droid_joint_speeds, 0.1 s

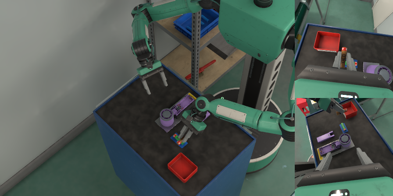R joints 36 55 -28 119 -95 79 -22, 536 -229 1135, 24 58 -78, 93 -38 0, 80. L joints 87 23 -102 104 -136 69 83, 650 8 1071, 62 -12 -77, -19 -98 0, 17. Torso joints 776. Camera 1341 544 2788, -37 -39 -84, -63 77 -8

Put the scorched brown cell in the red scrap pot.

[0.00, 0.00, 0.00, 0.00, 0.00, 0.00, 0.00, 0.27, -0.07, 0.14, 0.01, -0.38, 0.06, -0.38, -0.41, 1.00, 0.000]
